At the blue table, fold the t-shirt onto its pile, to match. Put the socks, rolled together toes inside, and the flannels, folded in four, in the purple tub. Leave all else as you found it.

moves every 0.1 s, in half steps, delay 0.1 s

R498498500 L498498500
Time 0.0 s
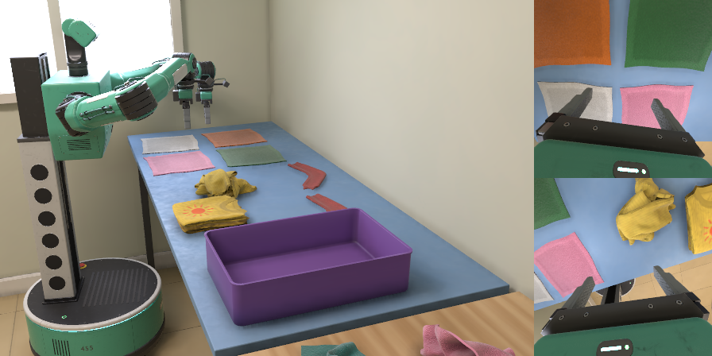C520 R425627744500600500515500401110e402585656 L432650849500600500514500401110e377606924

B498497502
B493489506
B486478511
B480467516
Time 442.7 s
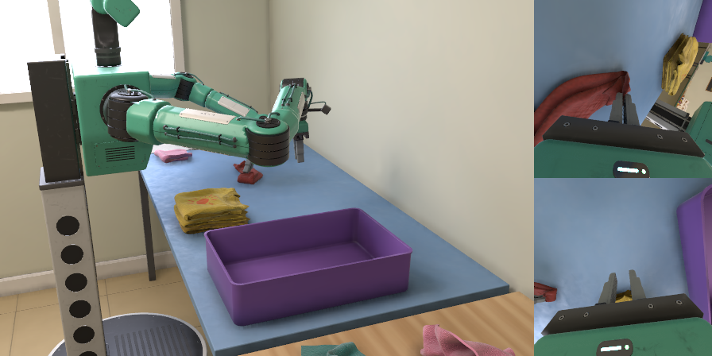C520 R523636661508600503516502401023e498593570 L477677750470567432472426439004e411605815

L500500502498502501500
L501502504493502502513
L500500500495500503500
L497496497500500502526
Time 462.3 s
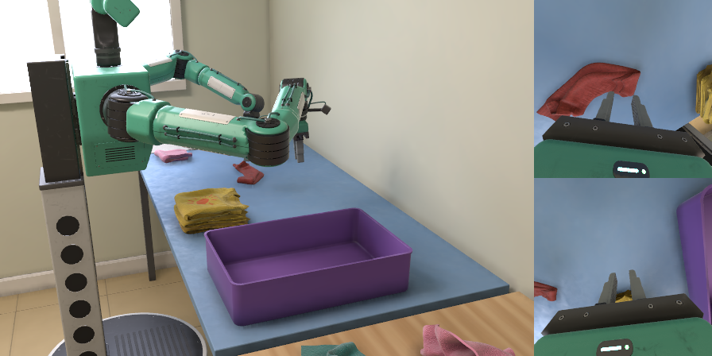C520 R522636661508600503516502401023e498593570 L479668754494598480469479407033e411582817

L488508472533504489500
L488512472531504489500
L489520471529504489500
L487528468527504490500e554494464
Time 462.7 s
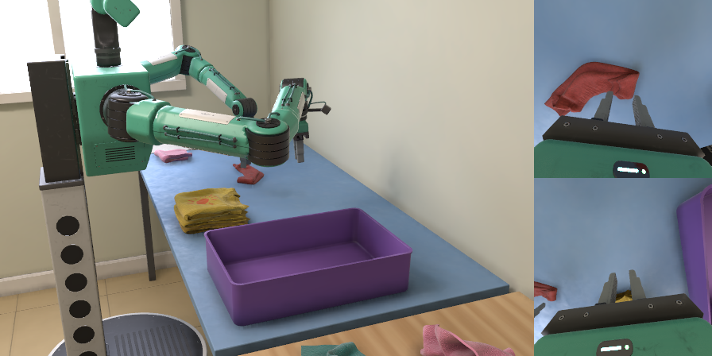C520 R523636661508600503516502401023e498593570 L477671748502600504465504406037e420578812

L488536474525504492500e555504460
L492540484520504493500e545510468
L495544495512502495500
L498542501
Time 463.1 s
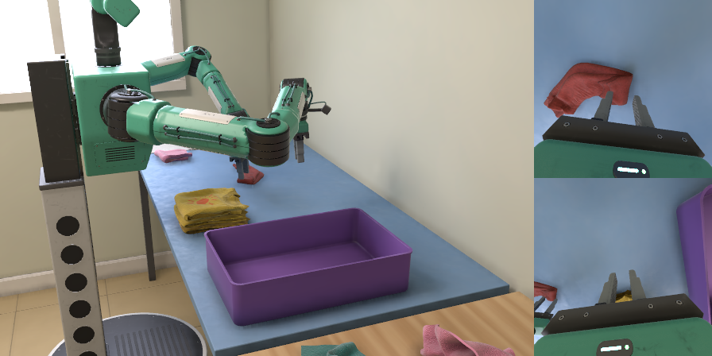C520 R523636661508600503516502401023e498593570 L475680744508598518464519409037e429580805

L497526503
L500506502500500500500
hold
hold
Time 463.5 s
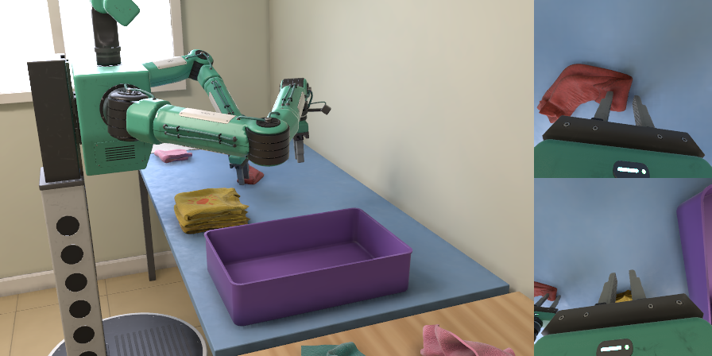C520 R523636661508600503516502401023e498593570 L475683745507598518464520409037e430582804

hold
L498500500
L498502501
L498504501
L498504501500500500495
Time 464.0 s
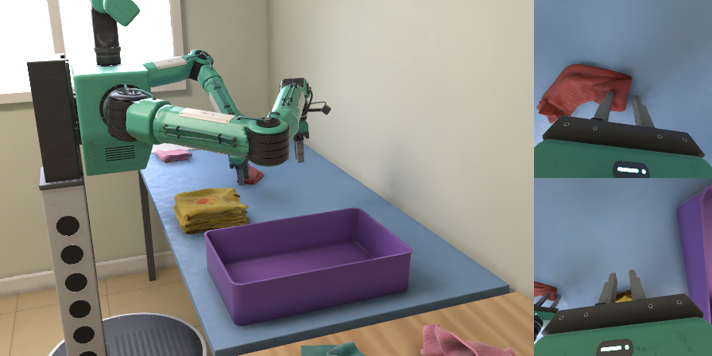C520 R523636661508600503516502401023e498593570 L475684745507598518464520409037e430583804

L500504502504500499500
L501504504507500498494
L502504507509500496500
L502502509509500496493
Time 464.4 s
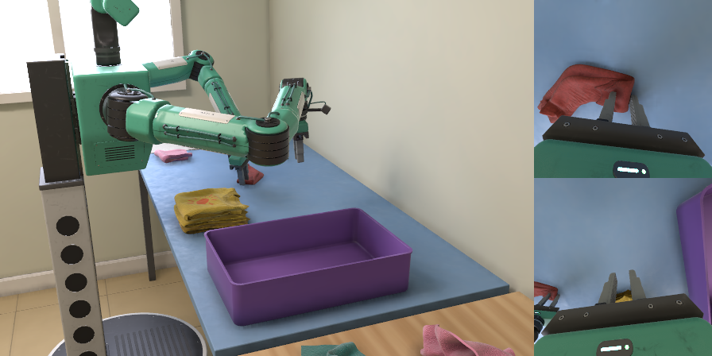C520 R522636661508600503516502401023e498593570 L475684745508597521464523410027e431583803

L504502511509500496500
L502500509509500496495
L500500508509500496500
L499500506509500496495
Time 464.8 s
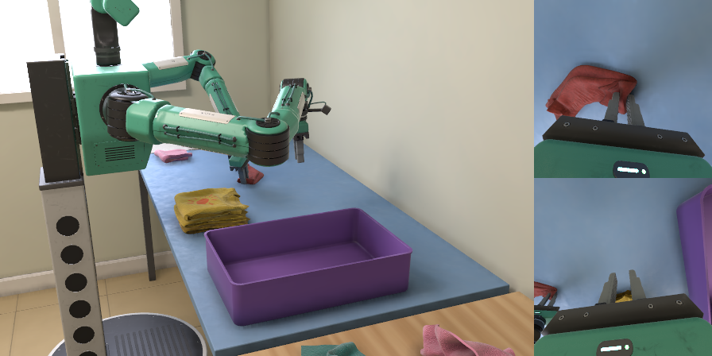C520 R523636661508600503516502401023e498593570 L476684747511595528465530411015e433582802

L501500506509500496500
L499500506509500496496
L499500504509500496500
L500500502509500498500
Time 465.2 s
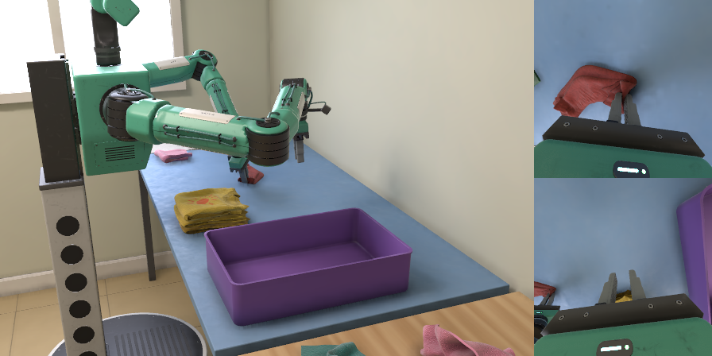C520 R523636661508600503516502401023e498593570 L476684748514593534466537414006e435582800

L500502502509500498500
L500502502507500496500
L498502501505500497500
hold
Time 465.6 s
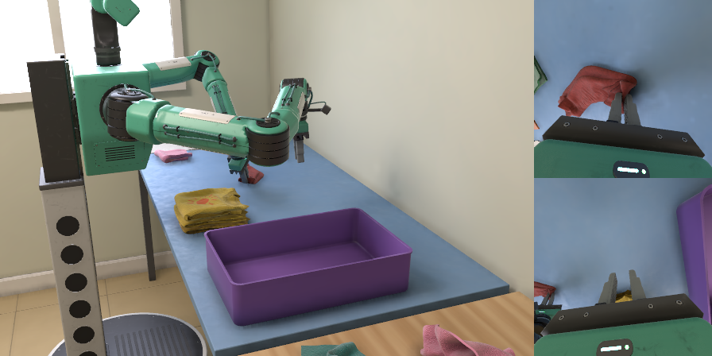C520 R523636661508600503516502401023e498593570 L477684748516590539467543416006e437583798

hold
hold
hold
R498498508502494500500 L497496503493500502500
R497498514502486500500 L497490503486500505500
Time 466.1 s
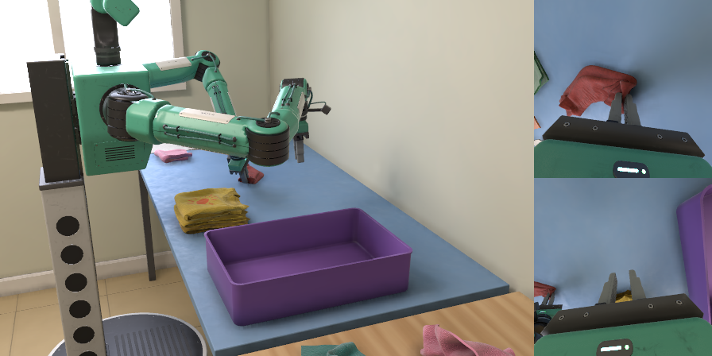C520 R523636661507600504518502402023e498593570 L477684748515591538466541415006e436582799

R495500519502482500500 L499486506482500506500
R495500519502482500500 L499484504480500507500
R495500521503480503500 L501482504477500509500
R497500522503480503497 L501484504477500509500
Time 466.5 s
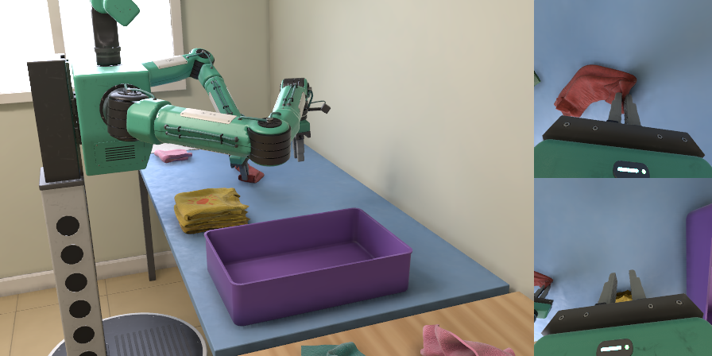C520 R522636666506600507531505405023e499594573 L477681749510597524464526410006e429581805

R496500524503478503500 L501486506475498508500
R496500524504476501500 L501488506473496510500
R496500526504476501500 L501488506471496511500
R496502526503476503500 L498488508469496511500
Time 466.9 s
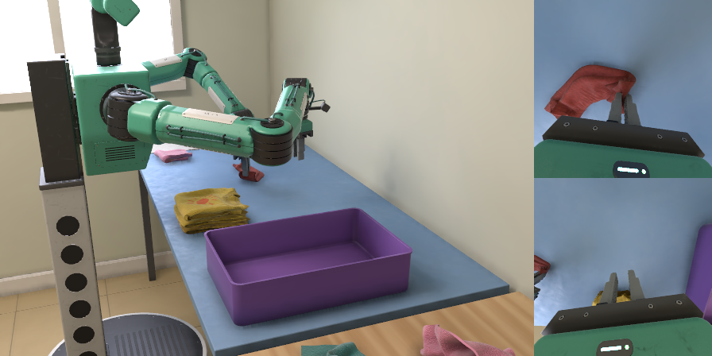C520 R522636671503599510547508412020e500595577 L477678751502600505465505406006e421582811

R495502528503474503500 L500490508469496511500
R495502530504472501497 L502492509469496511500
R495502530504470501500 L502494509466496512500
R495504530503470503500 L502494511467496511500
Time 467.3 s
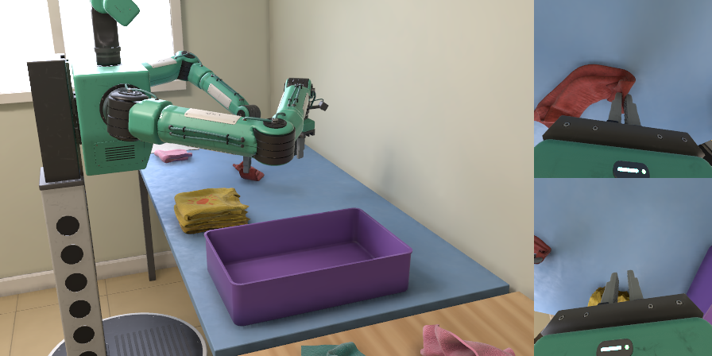C520 R521637677498599512565510424017e502596582 L478677753493598480469479407006e413586816

R493504529503470503500 L502496511467496509500e479524511
R493504531505468503500e508504529 L504496511467496511500
R493504531505468503500 L504496511467496511500
R494504532505468503497 L502498511467496509500
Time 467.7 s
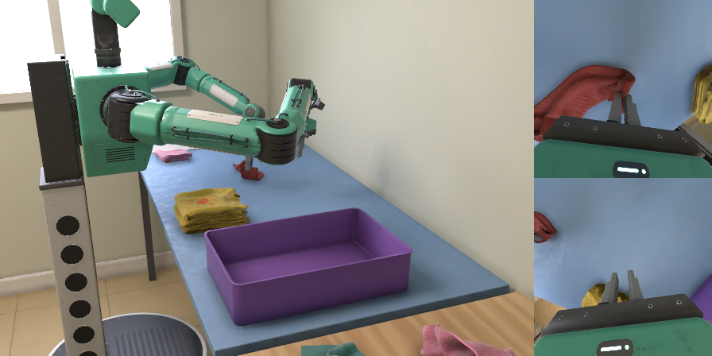C520 R521638684493599514580515442017e504597588 L479676756487589456474454415006e409591818

R492508533505466503500 L500502510469496509500
R492506533505466503500 L502500511471496508500
R490506533505464503500 L502502511474496506500
R490506533505464503500 L500504510476496507500
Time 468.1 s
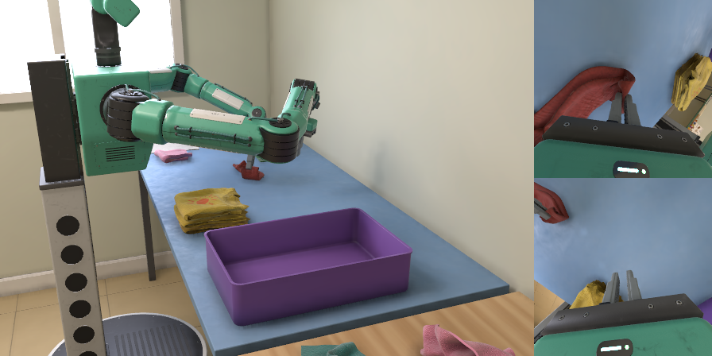C520 R519640692486598515592519466014e505599595 L480677758484576437480435426006e406599819

R490506533506464501500 L500506508478496507500
R488506534506464501497 L501506506478496505500
R488508534505464503500 L501506506481496504500
R486508532507464504500 L501506506485498503500
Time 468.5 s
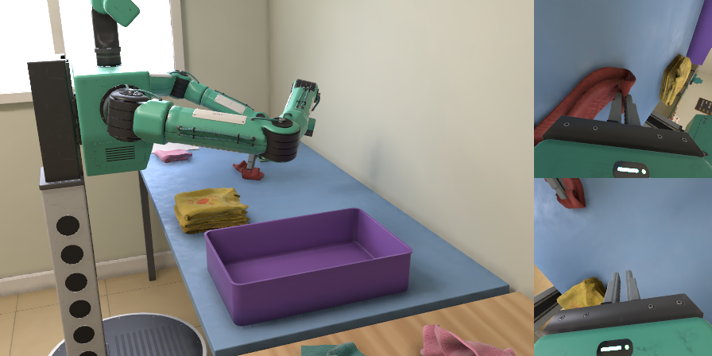C520 R517642700479597514597522494011e505601604 L480678760483564425485423438006e405605818

R486508532512466503500 L500502502491498502500
R487508530516466504500e500510527
R487508528518466504500
R487506528518468504503
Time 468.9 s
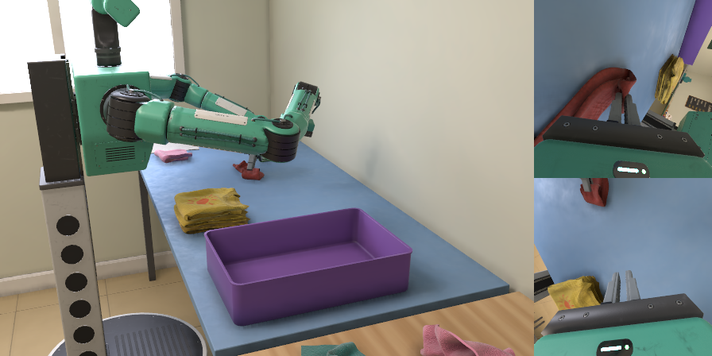C520 R514644707472594518595524522011e505604609 L480679761483561423486421441006e405607818

R490508526516468504500
R490510526516466504497
R488510526518468504500
R488510524518468504500
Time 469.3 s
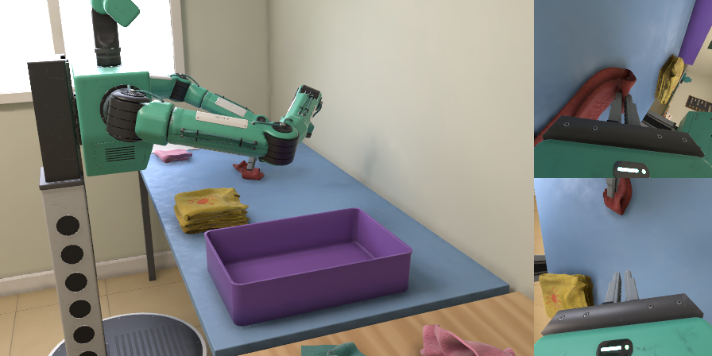C520 R512647714464591521585523547007e504608614 L480679761483561423486421440006e405606818

R488512524516468504500
R490512526516468504500
R490512526516470504500
R488512526516470504500
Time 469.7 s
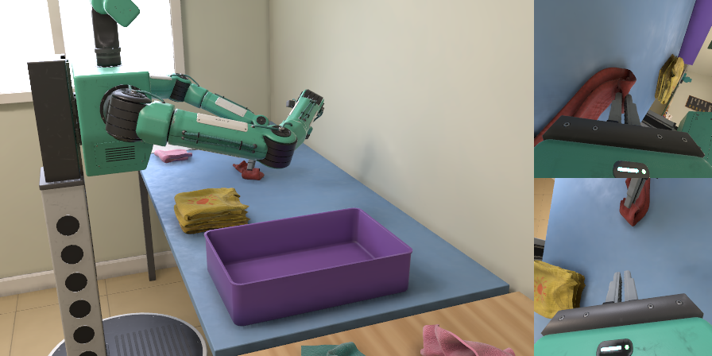C520 R510650720456587522570518569007e503612621 L480679761483561423486421440006e405606818

R488514526516470504503
R487514528516472504494e492506541
R487514528514474503500
R487512528514474501500
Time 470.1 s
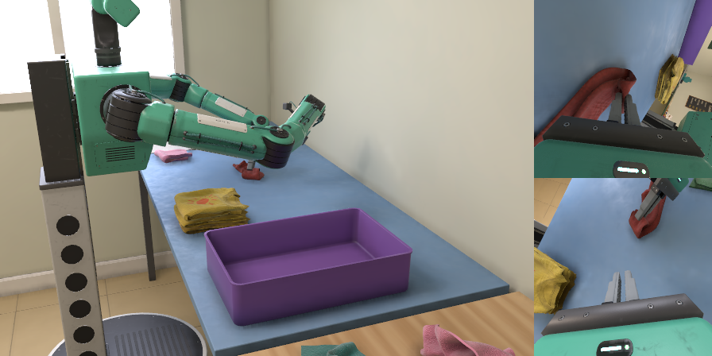C520 R508653726449583521553512584000e501614629 L480679761483561423486421440006e405606818

R487514528514474503500
R487516530512474503500
R487516530512476503500
R487516530512478503500
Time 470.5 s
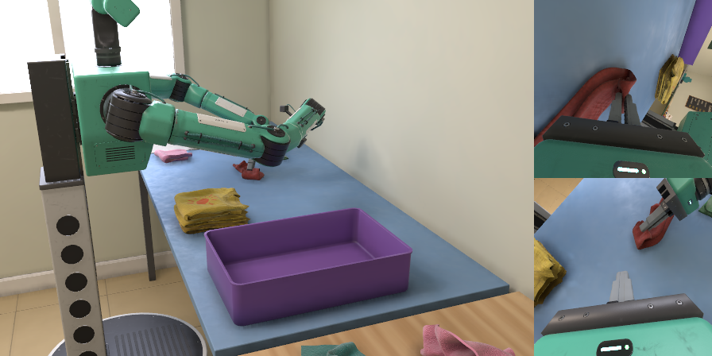C520 R506657733443580518535504594000e498616639 L480679761483561423486421440006e405606818

R485516529511482505500
R482516531509488506500
R478520532504496507500
R472522532504500509500
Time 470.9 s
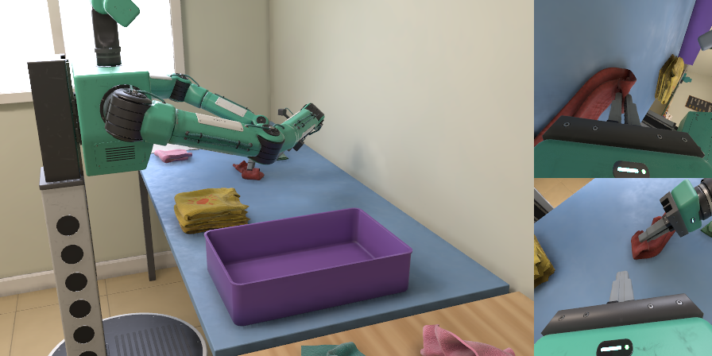C520 R502661741437576517526500597000e494618649 L480679761483561423486421440006e405606818

R469524534504500509500
R467526533502500509500
R468524531502500509500
R473522526502500507500
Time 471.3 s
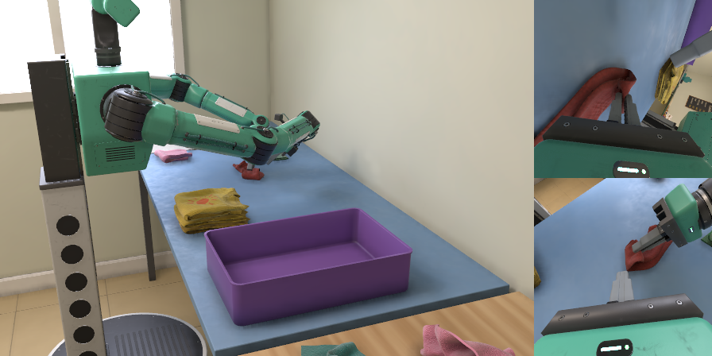C520 R496667749432571518525500597000e488621657 L480679761483561423486421440006e405606818

R485512513
R493502502
hold
hold
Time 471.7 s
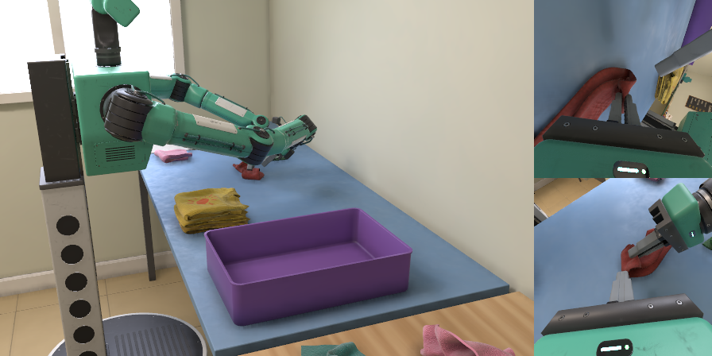C520 R494669751431570518526500597000e486622660 L480679761483561423486421440006e405606818

hold
hold
R499496494 L499498496
hold
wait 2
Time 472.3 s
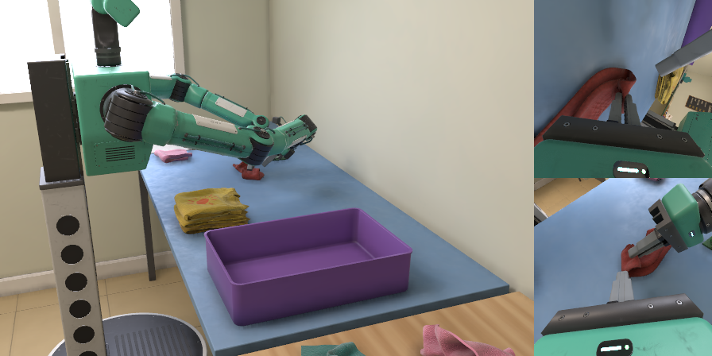C520 R494669750431570518526500597000e487622659 L480679761483561423486421440006e405606818

hold
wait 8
R494498501500500502500
R489498502
R487498503
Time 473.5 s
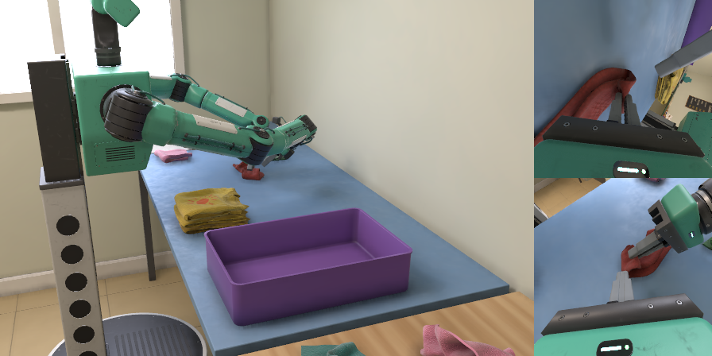C520 R493669751430569518526500597000e486622660 L480679761483561423486421440006e405606818

R489498504
R489500504e496492509
R487502503
R489500502
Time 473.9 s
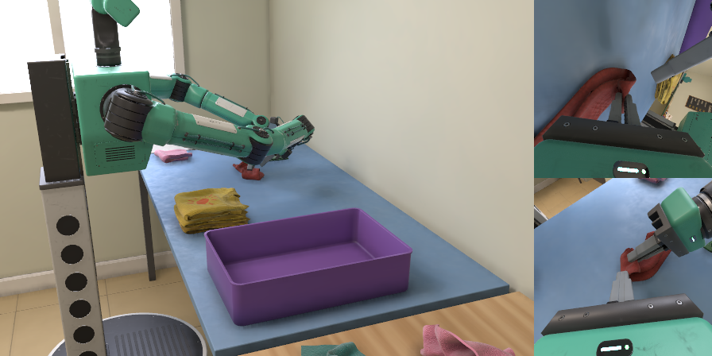C520 R491669752430569518526500597000e486622660 L480679761483561423486421440006e405606818

R489500502502498500500
R489502504
R489504504
R489504502
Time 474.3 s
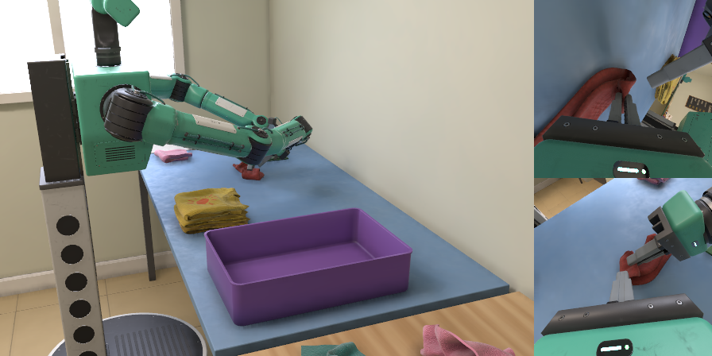C520 R489670754430569518525500597000e485622661 L480679761483561423486421440006e405606818

R491504502
R491504502
R491504502
R492506500
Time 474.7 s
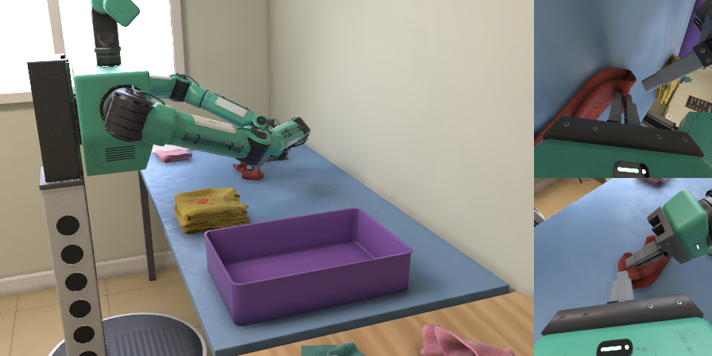C520 R487672755430569518525500597000e484623662 L480679761483561423486421440006e405606818

R492508500
R494508501
R494508501
R494508499
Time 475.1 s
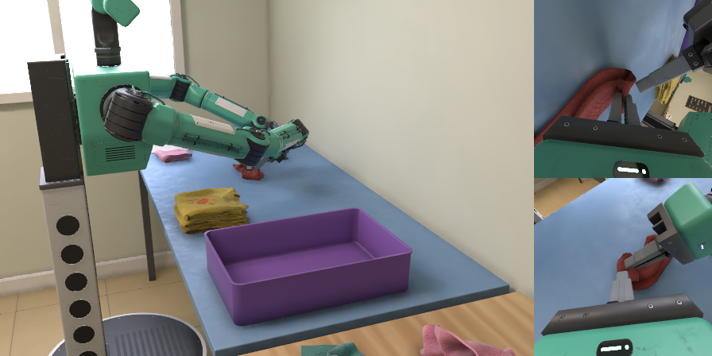C520 R486674756430569518525500597000e483624663 L480679761483561423486421440006e405606818

R494508499500498500500
R496508499
R497508497500500500500
R497508495
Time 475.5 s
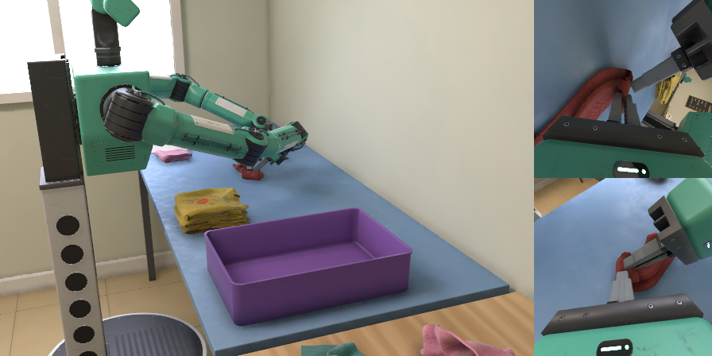C520 R486676756430569517524500597000e482625664 L480679761483561423486421440006e405606818

R499508496
R499510498
R497510497
R497508497
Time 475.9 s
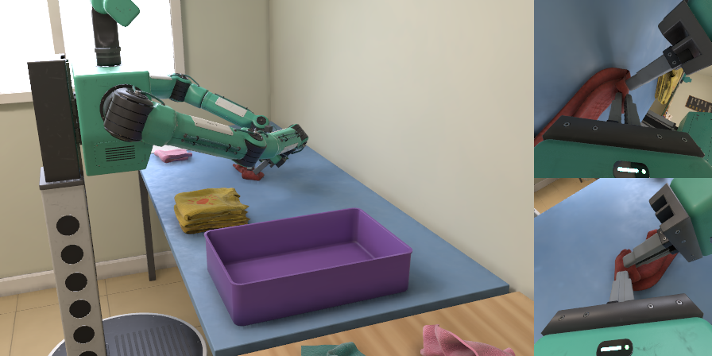C520 R486679756430569517524500597000e481625665 L480679761483561423486421440006e405606818

R497508497
R497508497
hold
R497496497 L499498498
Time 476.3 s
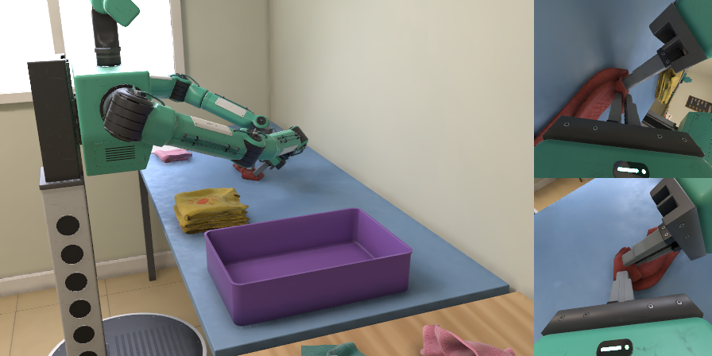C520 R486681756430569517524500597000e480626666 L480679761483561423486421440006e405606818

hold
hold
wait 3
L499496498500500500512
L499494496
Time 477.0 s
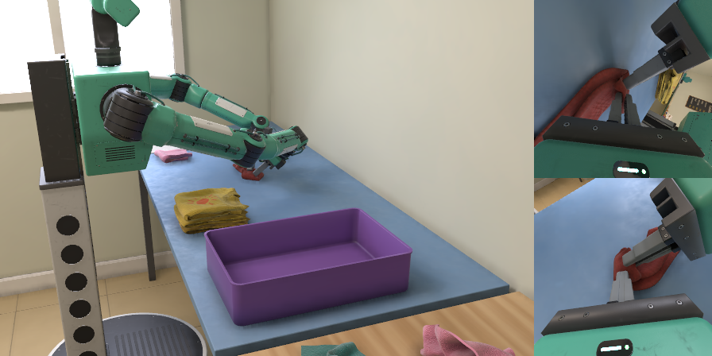C520 R486680756430569517524500597000e480626666 L480679761483561423486421440008e405606818

hold
R499500496 L499496498
R499502496 L500494502
R499502496 L500492508
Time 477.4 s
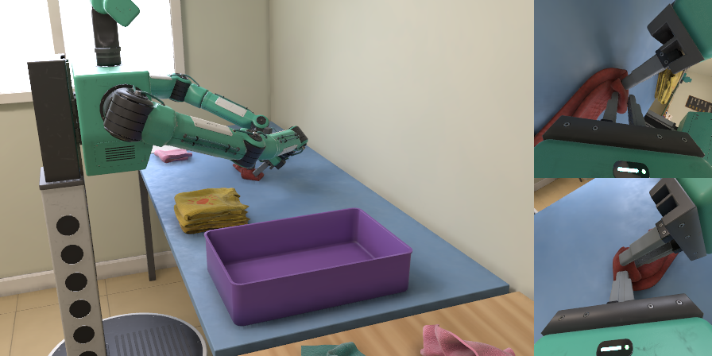C520 R486681756430569517524500597000e480626666 L480679760483561423486421440018e405606818

R497502497 L501492513
R497500497 L502490517
L506486520
L505482524
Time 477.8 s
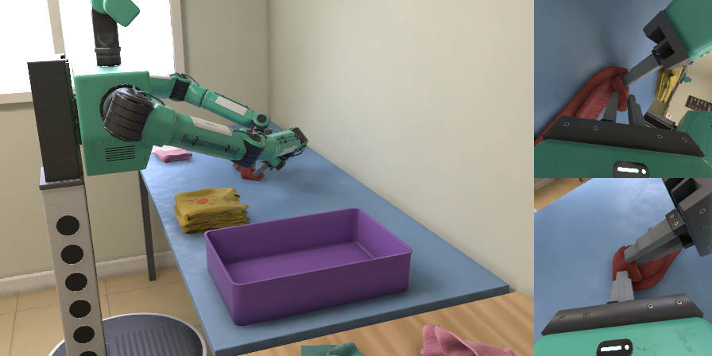C520 R486681756430569517524500597000e480626666 L481677764483561423486421440018e405606818

L505482522
L502482519
L502488509
hold
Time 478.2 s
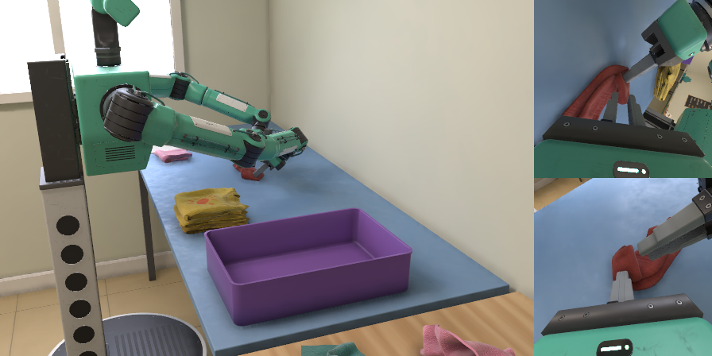C520 R486681756430569517524500597000e480626666 L482674769483561423486421440018e405604818

hold
hold
hold
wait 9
L498490500507498498500
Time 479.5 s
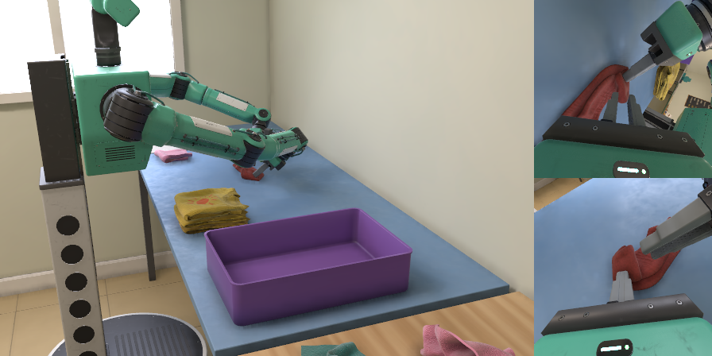C520 R486681756430569517524500597000e480626666 L482674769483561423486421440018e405604818

L496484501514496495500
L496480501518496492500
L496480501521496491500
L496480499521496491500e487468509
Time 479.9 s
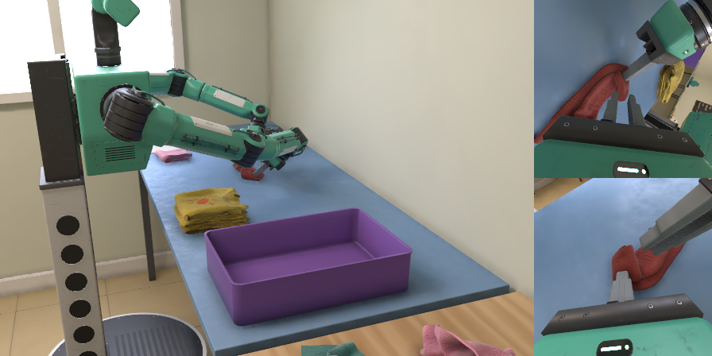C520 R486681756430569517524500597000e480626666 L482671770487570429485428432018e401599821

L496480499523496491500
L495484497527494490500
L493488496528494488505
L491494494529496489500
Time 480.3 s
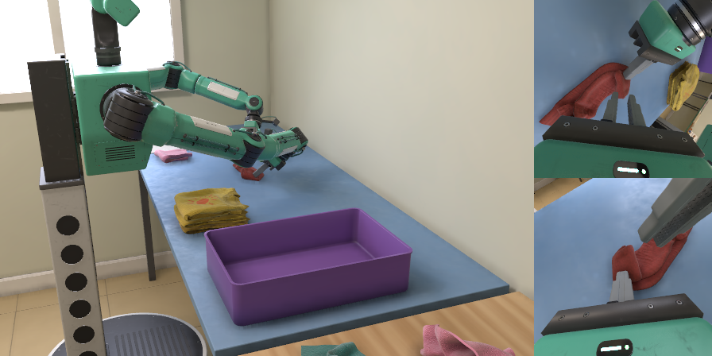C520 R486681756430569517524500597000e480626666 L481668770496582443483443419020e396592823

L492498490531498491506
L492498484533498491500
L491498477535500490506e515470497
L490500473535500490500e525468492
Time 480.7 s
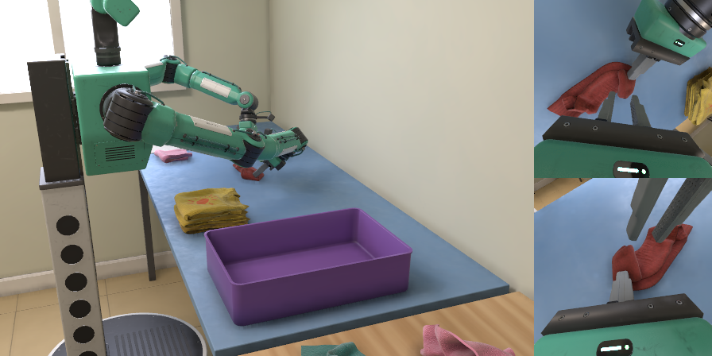C520 R486681756430569517524500597000e480626666 L479667767503593464481465408035e396586823

L491500471533498489504
L492500471531498489500
L496502474531500491500
L499506471533500491500
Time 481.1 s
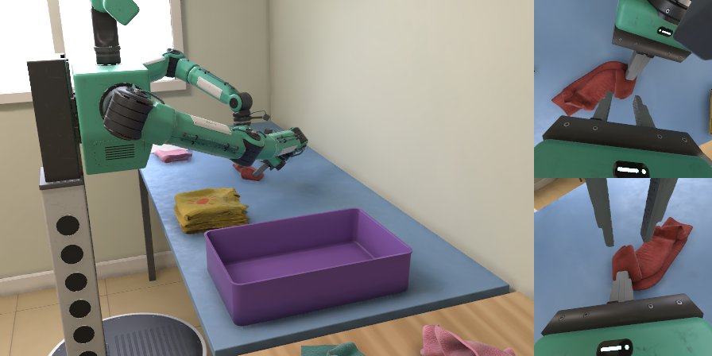C520 R486681756430569517524500597000e479625667 L478668762511599488480491403039e403581821

L501512471532500493500
L502520474528500494500e558494471
L503528480526500494500
L503534488521500499500
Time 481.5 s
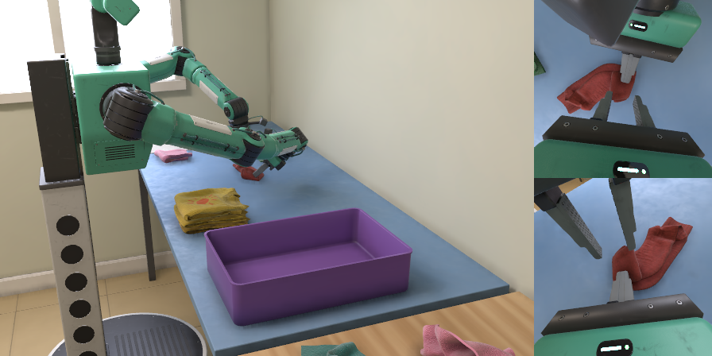C520 R486681756430569517524500597000e480626666 L478672756516598510479514403039e415580815

L503540497514498503500
L502544499507498504500
L502540499504500501500
L500522498502500500500
